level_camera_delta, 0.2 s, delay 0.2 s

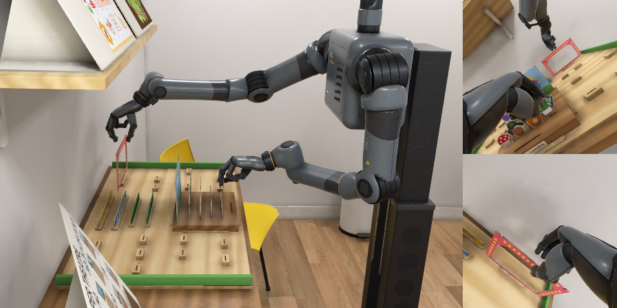R -361 532 1754, -7 100 -1, -99 -7 -15, 26, tips 17 26 124, 25 68 124, 6 68 125, -12 33 67. L 8 625 1592, -53 85 -1, 85 53 0, 0, tips 21 -58 114, 25 -68 125, 6 -66 128, -12 -33 68. Base. Camera 704, 1 31 95, 100 -3 0

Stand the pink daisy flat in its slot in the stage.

R500508500500500500501t500500500i500500500m500500500r500500500 L496510501499496504500t503484488i499513496m500510497r500500500 B500500500
